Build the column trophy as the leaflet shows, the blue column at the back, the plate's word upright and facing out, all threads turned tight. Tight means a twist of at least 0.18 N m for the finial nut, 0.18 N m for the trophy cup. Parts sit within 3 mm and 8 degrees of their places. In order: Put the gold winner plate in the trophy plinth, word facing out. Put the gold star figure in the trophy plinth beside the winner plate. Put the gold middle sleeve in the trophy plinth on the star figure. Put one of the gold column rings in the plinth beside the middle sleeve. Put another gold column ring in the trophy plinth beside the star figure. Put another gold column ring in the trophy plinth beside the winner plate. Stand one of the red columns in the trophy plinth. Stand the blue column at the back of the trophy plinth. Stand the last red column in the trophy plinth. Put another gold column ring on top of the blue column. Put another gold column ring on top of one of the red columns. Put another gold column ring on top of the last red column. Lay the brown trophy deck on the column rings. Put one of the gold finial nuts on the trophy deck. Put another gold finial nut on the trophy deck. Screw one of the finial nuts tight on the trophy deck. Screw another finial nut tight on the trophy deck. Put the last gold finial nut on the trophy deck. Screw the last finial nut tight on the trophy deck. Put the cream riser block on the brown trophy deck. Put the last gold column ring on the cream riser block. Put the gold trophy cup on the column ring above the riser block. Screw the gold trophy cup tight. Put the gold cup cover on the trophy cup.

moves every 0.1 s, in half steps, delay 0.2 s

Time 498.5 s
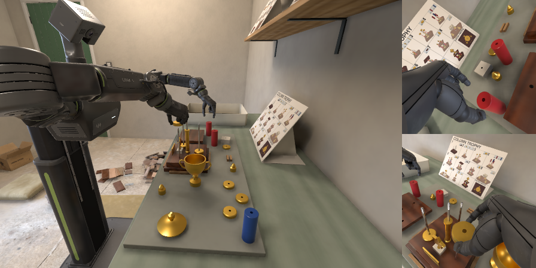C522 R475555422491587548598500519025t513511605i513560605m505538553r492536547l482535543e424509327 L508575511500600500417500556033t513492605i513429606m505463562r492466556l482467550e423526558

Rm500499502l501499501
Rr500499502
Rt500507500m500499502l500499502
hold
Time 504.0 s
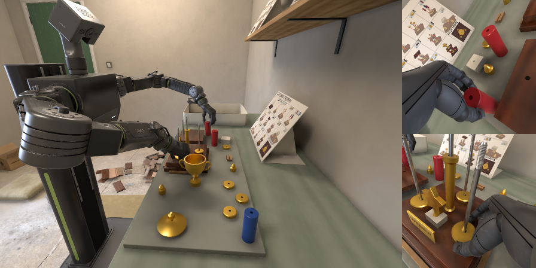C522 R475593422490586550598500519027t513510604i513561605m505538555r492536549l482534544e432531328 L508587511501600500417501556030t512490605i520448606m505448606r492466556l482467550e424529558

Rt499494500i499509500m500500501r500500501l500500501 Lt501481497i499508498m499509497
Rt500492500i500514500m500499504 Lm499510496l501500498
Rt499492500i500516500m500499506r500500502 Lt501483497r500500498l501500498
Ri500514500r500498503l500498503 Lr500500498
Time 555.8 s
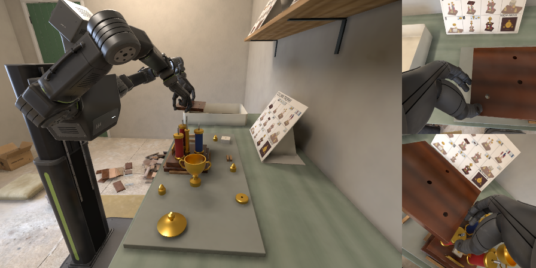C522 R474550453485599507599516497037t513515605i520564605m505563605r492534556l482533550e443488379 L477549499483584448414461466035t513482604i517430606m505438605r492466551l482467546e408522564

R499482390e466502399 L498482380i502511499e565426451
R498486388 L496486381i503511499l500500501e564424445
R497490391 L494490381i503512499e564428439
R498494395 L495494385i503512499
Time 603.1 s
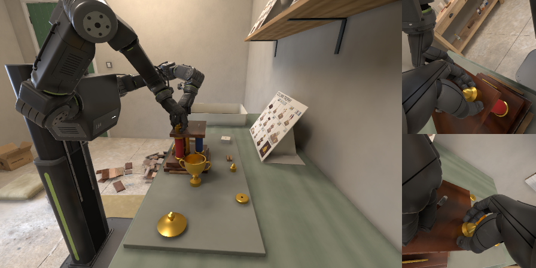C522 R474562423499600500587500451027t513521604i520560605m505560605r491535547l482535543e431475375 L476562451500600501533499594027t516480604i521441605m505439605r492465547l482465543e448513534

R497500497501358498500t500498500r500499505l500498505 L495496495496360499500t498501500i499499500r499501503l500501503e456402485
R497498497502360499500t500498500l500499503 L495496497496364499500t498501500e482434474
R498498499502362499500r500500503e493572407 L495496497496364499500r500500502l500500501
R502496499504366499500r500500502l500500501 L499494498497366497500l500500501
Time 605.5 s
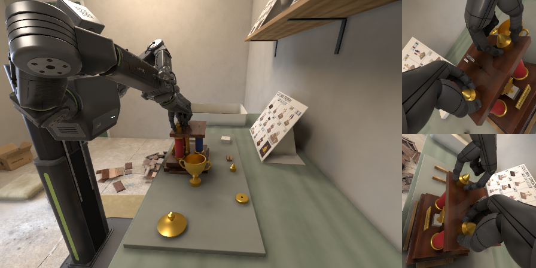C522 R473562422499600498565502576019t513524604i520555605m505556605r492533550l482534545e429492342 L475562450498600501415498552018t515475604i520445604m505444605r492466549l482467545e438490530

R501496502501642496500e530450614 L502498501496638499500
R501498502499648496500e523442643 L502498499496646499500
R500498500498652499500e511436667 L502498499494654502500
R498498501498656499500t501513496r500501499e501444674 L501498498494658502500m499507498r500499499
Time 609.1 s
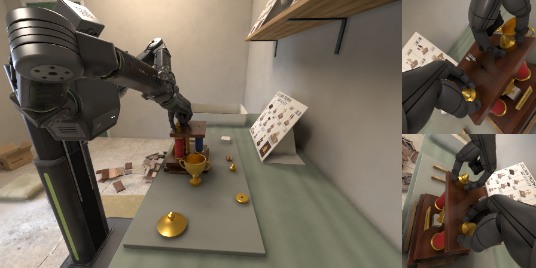C522 R473562423499600498567502574020t512524604i520555605m505556605r492534550l482534545e430493341 L475562450498600501412498547019t514475604i520445604m505443604r492466550l483467545e438489529

R500498500501640496500 L502498501495646497500t499485495i499507498
R500498500499640496500e525452634 L502498499494646500500
R499498498499640496500r499501499l500501500e512450648 L502498499494646500500t498485495r499499499l500499499
R498498499498640499500e498450658 L499498498494648502500e562552439
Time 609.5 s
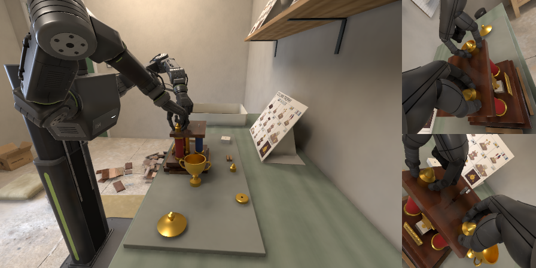C522 R473562423499600500599501510019t512525604i520555605m505557605r492535548l482534543e432484354 L475562451499600503469497595018t515476604i519445605m505444605r492466548l482466543e441506539

R498496499498622499500e493462639 L499498496494630502500t496485495i499508498
R496496499498584499500t505515495 L497498497494590502500
hold
Rt508515495 Lt494486496r500499500
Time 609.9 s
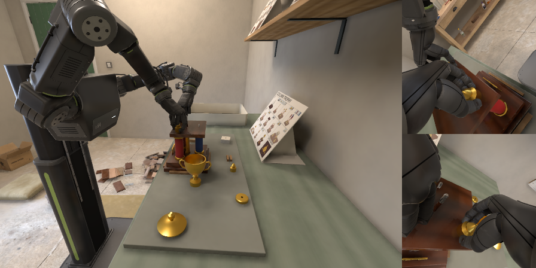C522 R474562423499600500577501436019t509524604i521554605m505556605r491536547l482535543e432476380 L476562451501600501549499587018t516475604i520444605m505444605r491465547l482465543e451516531

hold
L497498497
R498498499 L497498497
Rt504508498i499496499m500495498 Lt496491498i500505499m500503499
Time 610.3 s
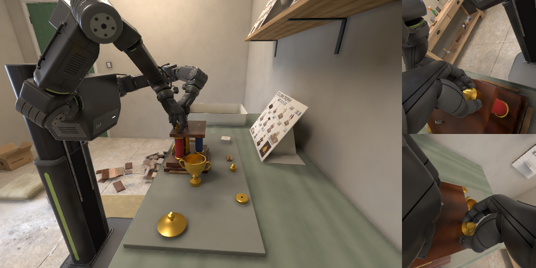C522 R473562423500600500568500427019t510525603i521555605m505556605r491536547l482535543e432475383 L476562451500600499560501580018t515476604i519445605m505445605r491464547l482465543e452517529

Rt500501500i500499500m500499500 Lt500499500i500501500m500501500
R499498496t500499500i500501500m500501500 L497500497502500499500t500501500i500499500m500499500
R499498496500498500500t500499500i500502500m500501500 L499500496502498499500t500501500i500498500m500498500
Rt500498500i500502500m500502500 Lt499501500i500497500m500497500
R499500496t500498500i500503500m500503500 L499500496500498500500t499502500i500497500m500497500
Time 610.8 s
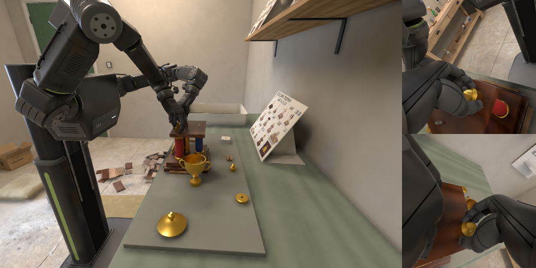C522 R474562423500600499568500427022t510523604i521556605m505557606r491536547l482535543e432475383 L476561450500600499560500580022t516478605i520444605m505444605r491464547l482465543e452517529

R499500496502482499500t500497500i500503500m500503500 L497500497500482500500t499503499m500497500
R499500496502446499500 L498500499500448500500e478488531
R497498497500410500500r500500501l500500501e495510414 L498498499500416500500
R495498497500386500500t501499500l500499502 L498496499500392500500t499501500i500499500m500499500r500500503l500501501
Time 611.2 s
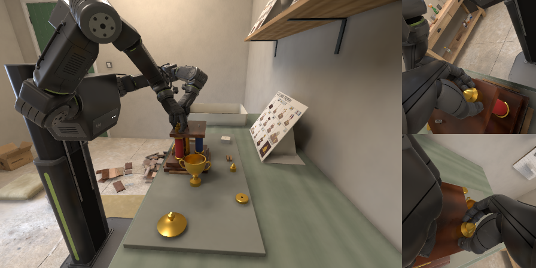C522 R474562422500600500572500430028t510520604i521560605m505560606r491536547l482535543e432475382 L476562450500600500556500583027t515481604i520441605m505440605r491464547l482465543e452517529

R495498497500376500500r500500501 L495496497498384501500t498501501r500502505l500502504e447452548
R497498497500374500500t501499500i499501500r500500502l501498502 L497496497498380501500i500499500r500501503l500501503
R498498499501390498500t502504501i499495500m500494500r500498507l501498506 L497496497498380501500i500499500r500502503l501501505
R498498499501426498500t502509501 L495496497496378501500t499500500r500501503
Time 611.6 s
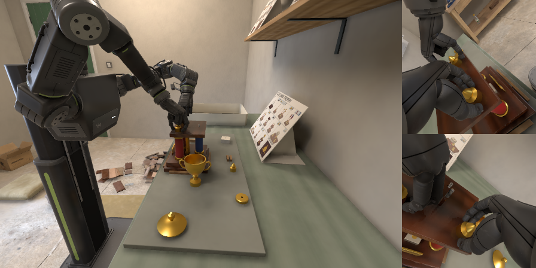C522 R474562422499600499598501480030t511519604i521560605m505561606r491536549l481534545e431477368 L476562450500600501505499600030t514482604i520440605m505439605r492465551l482467545e445512537

Rt501504500i500495500m500494499 L495496497496396499500t499494500i500505500m501505500r500501504l500500504
R498498499502486499500t501500500i500495500m500494500 L496496499498430499500i500510500m501510500l500500502
Rt501509497i499495498m500495498l500500499 Lt500494500i500505500m500505500
Rt502519494i498491497m499492496r500500498l500500498 Lt501500500i500505500m500505500
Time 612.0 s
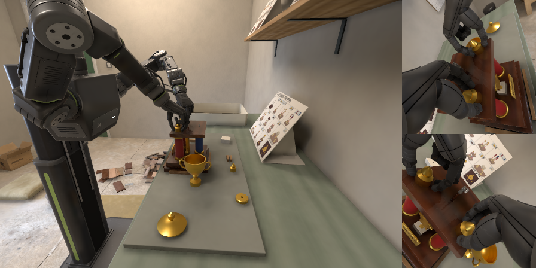C522 R474562422500600500598500520022t512522605i520557606m505556606r491534555l482532550e429482354 L476562450500600500447499585026t512480605i520442605m505442605r492467555l482467550e439500538

R498500499500512500500t503528489i498487495m499488494l501500498 L498498499502496499500t501490497i499503499m500504498r500499499l500500499
R498498501500534500500r500500497l501501498 L498498499502500499500t502480493i499508497m499508496r500500498l500500498
R498498501500552500500l501501498 L498500499500514500500t502478493i499508497m499508496r500500497l501500498
R498498501500556500500i498487496r500500498l501500498 L498498499500540500500t503478493m500509496l501500498
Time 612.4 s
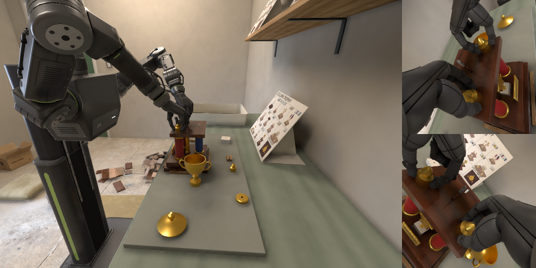C522 R474562422500600500598500518018t512524604i520555605m505553605r491534554l482533548e429482354 L476562450500600500439500579020t512479605i520447605m506446605r492466555l482467550e437496536

R498498501500554500500r500500498l500500498 L498498499500564500500t503477492i498509497m500510496r500500498l501500498
R500498500500550500500 L498498499500580500500t502481494i499508498m500508497r500500498
R500498500500548500500t508525490r500500498l500500498e510486549 L498498499498582501500t500481494r500500498l500500498
R498498499500546500500 L497498497498574501500t498481494i499509497m500507497r500500498
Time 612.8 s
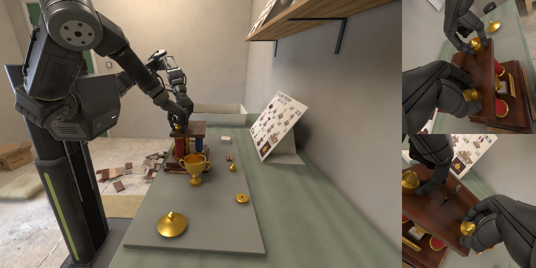C522 R474562422500600500600500491017t508525604i521554605m504553605r491534551l482533546e431480360 L476562450500600501456499590018t515477604i520447605m505447605r492467552l483467547e438499538

R498498499499548498500t511525490r500501498l500501498 L497498497498562501500t496479492i498511496m500508496r500500498l500500498
R498498499499548498500 L497498497498554501500t496476492i498512496m500510496r500499498
R499498498500548500500 L499498498500548500500t496474490i498512496m500511495l500499498
R499498498500546500500t513525490i497488496r500501499l500501499 L499498498500546500500t494474490r500499499e520520484
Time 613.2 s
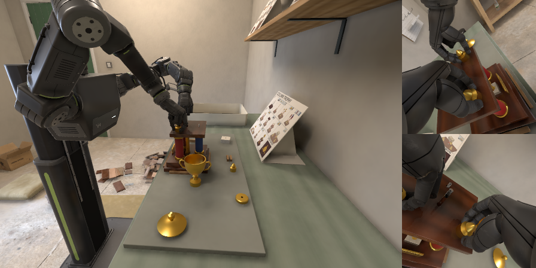C522 R474562422500600500594500467016t506525603i521554605m505553605r492534549l482534544e432478367 L476562450500600501492499600017t517477604i520447605m505447605r492467550l482467545e442508539

R499498498500546500500 L499498498500546500500t493475490r500499499
R498498499500546500500e505494546 L499498498500546500500t492475490l500499499
R500498500500540500500t515526489r500501499e498490546 L499498498500548500500
R500498500500528500500 L499498498499548498500t491475490r500499499
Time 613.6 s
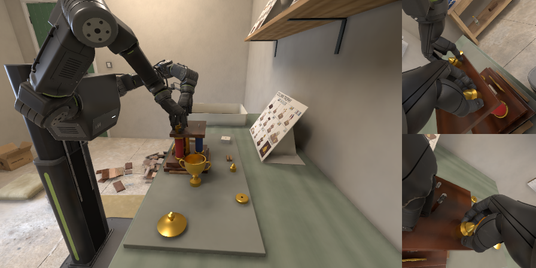C522 R474562422500600500582500442016t506525603i521554605m505553605r492535548l482535543e434478375 L476562450499600500520500598016t518476604i520447605m504447605r492465548l482466543e446513536

L499498498499548498500
Rt516526489i496487495 L499498498500546500500t489475489
L501500498502540499500
R499498498t517526489 L501500496502528499500
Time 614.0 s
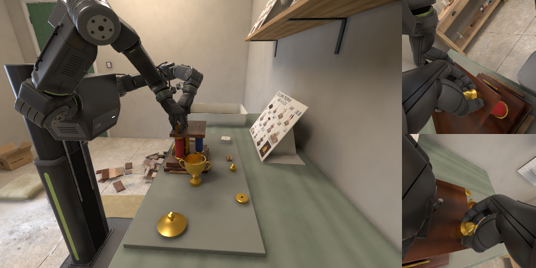C522 R474562422500600500574500433016t506525603i521554605m505553605r492536547l482535543e433476379 L475562450500600500543500590016t518476604i520448605m504447605r492464547l482465543e449516533

Lt487475489i499511496
hold
Rt515526489m500492497 L501500498
Rt514524489i498483494m500493497 Li499506498
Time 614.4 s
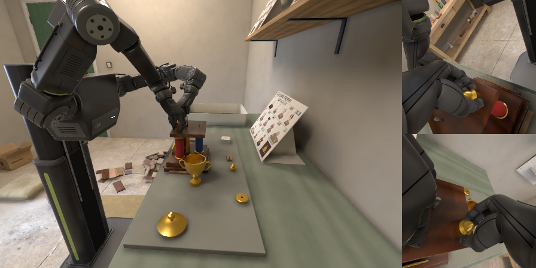C522 R473562422500600500574500433015t510526604i519556605m504551604r492536547l482535543e433476379 L475562450499600500553500585016t518477604i520449604m505447604r492464547l482465543e451517530

hold
Rt508514495i499490497m500496498 Lt495486496i499502499m500506498
Rt501501500i500499500m500499500 L503500495t499499500i500501500m500501500
R503500503500498500500t500499500i500501500m500501500 L503500495500498500500t500501500i500499500m500499500
Rt501499500i500502500m500502500 Lt499501500i500499500m500499500
Rt502499500i500502500m500503500 Lt498501500i500499500m500498500
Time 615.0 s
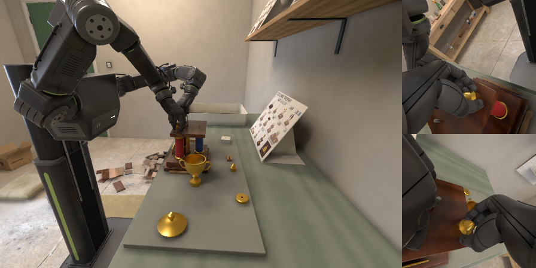C522 R473562422500600500574500433017t509525604i519557605m504551604r492536547l482535543e433476378 L475561450499600500554500584017t518478605i520450604m505446605r492464547l482465543e451517530

Rt503499500i500503500m500503500 Lt497501500i500499500m500497500
Rt504494500i500507500m500508500r500500501l500500501 Lt497506499i500492500m500493500r500501502l500501502
Rt504494500i501505500m501508500r500498505l501498505 Lt496506499i500490500r500502505l500501504
Rt504495500i501501500m501506501r500499504l500499504 Lt497503500i499491500r500500504
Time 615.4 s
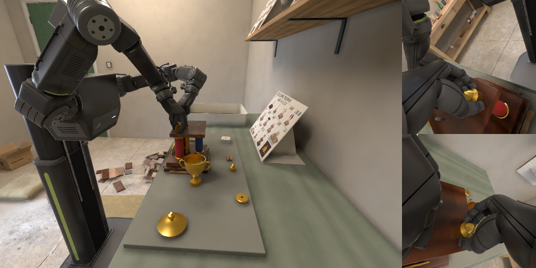C522 R474562422500600500574500433025t509521604i519560605m504555604r492536547l482535543e433476379 L476561450499600500553500585023t517480605i521446605m505443605r492464547l482465543e451517530

Rt501498500l501498503 Li499497500m500498500r500500502
Rr500498503l501499502 Lr500500502l501501503
R495498497t499501500r500498503l501499502 Ll501501503
L497498497
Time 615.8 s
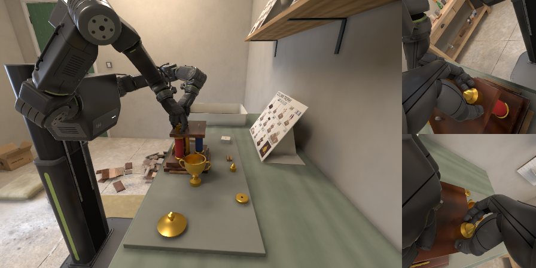C522 R474562422500600500575500433035t513515604i520563605m505563605r492535551l482533547e433476379 L476562450499600500553500585035t513485605i520437605m505438605r492465552l482466547e451517530

Rl500500501 Lr500500502
Rr500501501l500500501 Ll500500501
hold
Rr500501501 Lr500500501
hold
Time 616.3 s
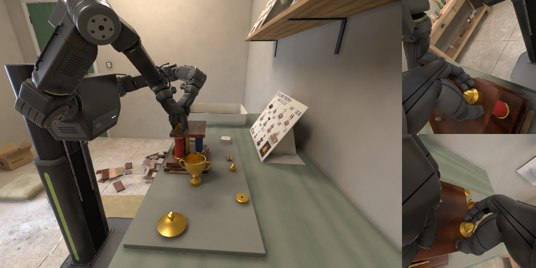C522 R474562422500600500575500433034t512516604i520563605m505563605r492533554l482532549e433476379 L476561450499600500553500585034t513485605i520437605m505438605r492466554l482467550e451516530

Rt500501501i500498500m500499500 Lt499498500i500501500m500501500
R499500498t501505499i500497499m500497499 L499500502t500494499i500502500m500502500
R500502500500494500500t500501500i500499500m500499500 L499502504501494498500t500498500i500501500m500501500
R500502500500462500500 L499502504501462498500e480484524
R500500500500422500500 L499502502501422498500
R498498499502390499500e483510401 L496498501500388500500
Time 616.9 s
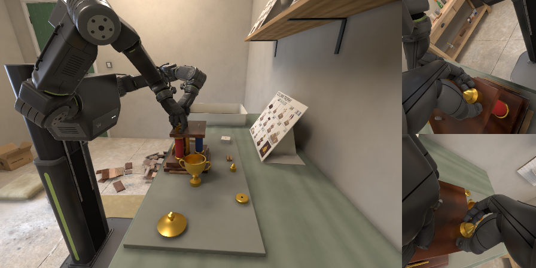C522 R474562422500600500576500435030t513519604i520561605m505561605r492534555l482532550e433476379 L476562450500600501552500586030t513481604i520439605m505439605r492466555l482467550e451516530

R495498497502376499500t500501500i500498500m500498500 L495496497499376498500t500498500i500501500m500502500
R495498497502402499500t500507500i500492500m500492500 L495496497496402499500t500492500i500507501m500507501
Rt500505500i500496500m500496500 Lt500495500i500511501m500510501e473466516
Rt501510498i500496499m500496498r500500499l500501500 Lt500495500i500505500m500505500
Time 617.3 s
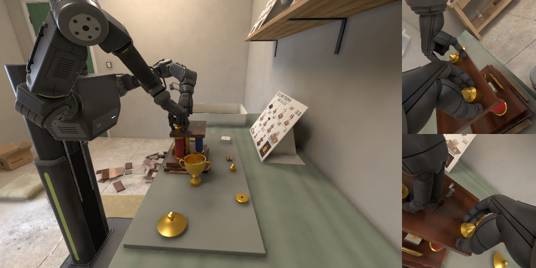C522 R474562422499600500598501483030t512518604i520560605m505560605r492534555l482532550e431477367 L476562451500600502499498600029t513481605i520439605m505440605r492466555l482467550e445511537

Rt502519494i499492497m500493496r500500497l500501498 Lt500498499i500502499
Rt502522492i499489496m500491496 Lt501488497i499505498m500505497r500500499l500500499
R499500498500504500500t502523492i499489497m500491497l501500498 L498500501500502500500t502479493i498511497m500510495r499500497l500500498
R499498498500514500500t502524491r500500498l501500498 L498498499499514498500t504473489i498514495m500514493
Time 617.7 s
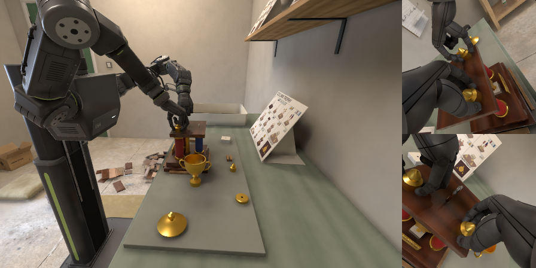C522 R474562422500600500600500501019t513523604i520555605m505554604r492534553l482533548e430479359 L476562450500600500482500598020t512477605i520445606m505445606r492466555l482467550e441507539

R500498500500528500500r500500498 L498498499499528498500m499513494r500500498l501500498
R500498500500538500500r500500498l500500498 L498498499500538500500i498514495r500500498l501499498
R500500500499544498500r500500498l500500498e507488546 L498498499500544500500t503474490r500500498
R499500498499546498500 L498498499500544500500r500500498l500500498
